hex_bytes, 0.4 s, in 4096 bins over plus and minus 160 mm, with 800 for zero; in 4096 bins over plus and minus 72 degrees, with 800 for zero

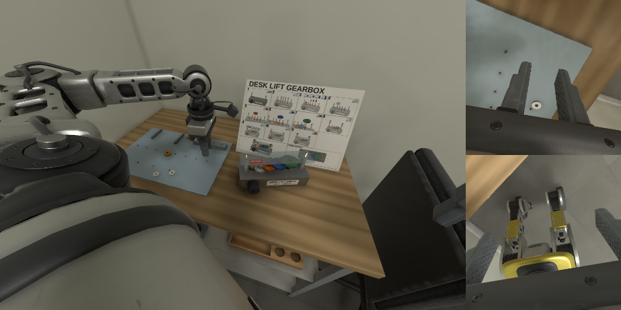R 254 144 30, 0 100 0, 71 0 -71, 110. L -84 330 383, 0 100 0, -16 0 -99, 28. Base. Head 45 43. Camera 467, 0 68 73, 100 0 0

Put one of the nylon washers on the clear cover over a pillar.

80080080080080080000038B8959657FF80A886BE4800800800800800
